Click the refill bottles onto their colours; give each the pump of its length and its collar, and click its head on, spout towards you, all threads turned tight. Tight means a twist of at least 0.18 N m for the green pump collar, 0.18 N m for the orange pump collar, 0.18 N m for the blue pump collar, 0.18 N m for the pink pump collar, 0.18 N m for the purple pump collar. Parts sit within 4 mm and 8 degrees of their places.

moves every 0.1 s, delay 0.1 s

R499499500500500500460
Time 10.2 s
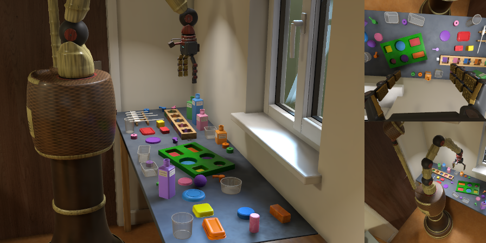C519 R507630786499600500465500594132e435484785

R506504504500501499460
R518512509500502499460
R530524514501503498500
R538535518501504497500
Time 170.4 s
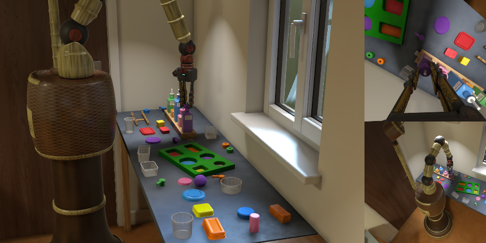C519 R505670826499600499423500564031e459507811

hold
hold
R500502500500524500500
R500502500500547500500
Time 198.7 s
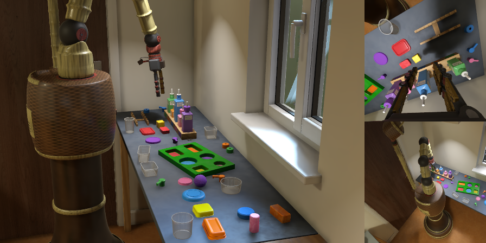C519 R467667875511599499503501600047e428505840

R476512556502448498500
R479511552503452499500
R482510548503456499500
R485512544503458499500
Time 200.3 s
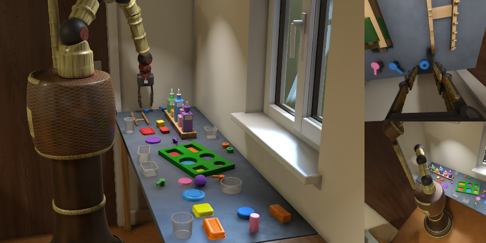C519 R446698927497598519401500484047e424538869

R500501499
R501507498
R501513497
R500516497
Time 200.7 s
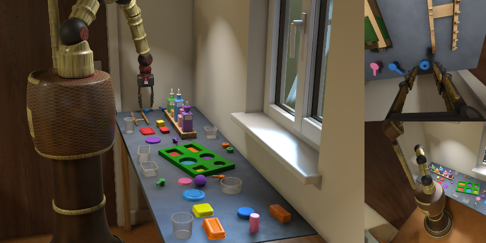C519 R446700928497598519401500484047e425540870

R500513499500500500479
R499507499
hold
R499498498
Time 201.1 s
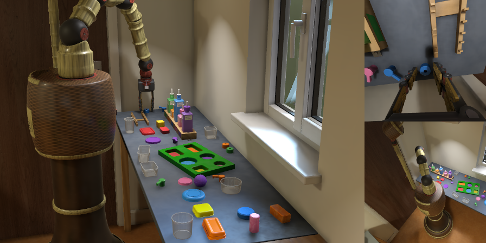C519 R446706928497598518401500484047e426545871

hold
hold
hold
hold
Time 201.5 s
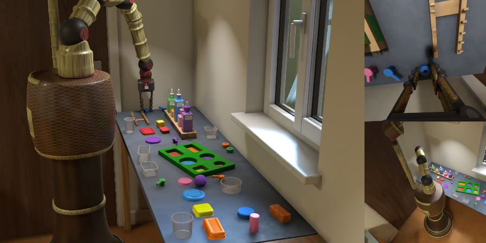C519 R446706927497598519401500484032e426545871

R500498498500500500492
hold
hold
R499498499
hold
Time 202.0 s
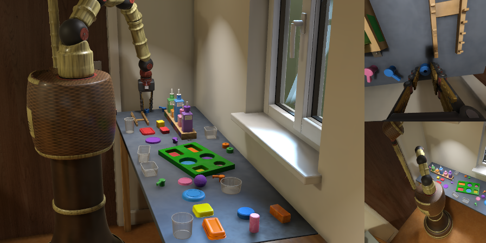C519 R446706927497598518401500484031e426545871

hold
hold
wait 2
R500479497
R502459495
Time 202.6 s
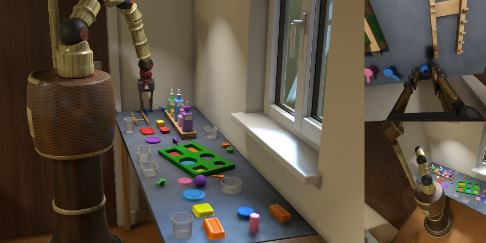C519 R446706927497598518401500484031e426545871

R508442489501503500500
R513438479500507501500
R522440470499510501500
R528447462499512500500
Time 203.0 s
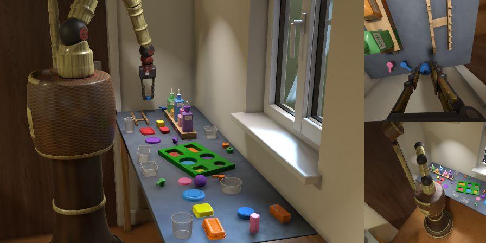C519 R451682922498598520400500491031e425527863

R533455455499513500500
R536461451499513500500
R539468448499514500500
R540472446499514500500
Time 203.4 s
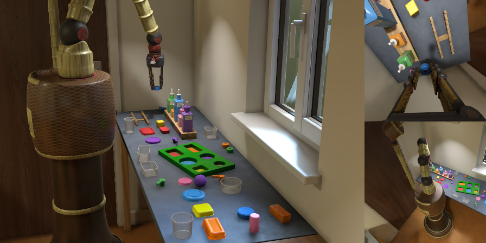C519 R465665903502598520400500509031e428510847

R540473445499514500500
R540474444499513500500
R539475444499513500500
R538479447499513500500
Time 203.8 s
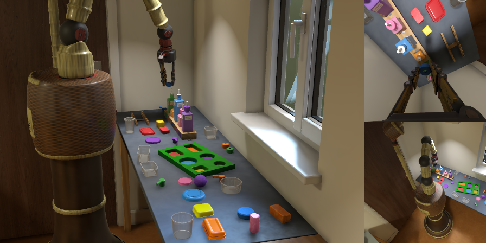C519 R483654881505598519404499529031e433501831

R530493458498510500500
R519507472498506500500
R509509487499503499500
R503502496
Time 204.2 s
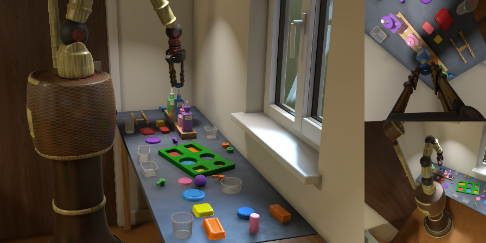C519 R494653866506598517408499540031e438499822

R499498498
hold
hold
hold
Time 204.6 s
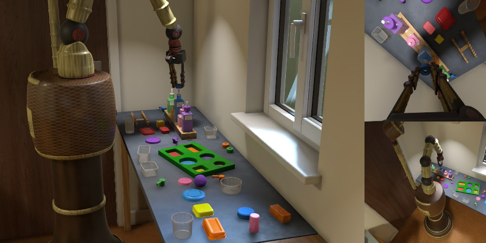C519 R494654866507598517409500541031e439499822

R501499498
hold
hold
hold
R499499498
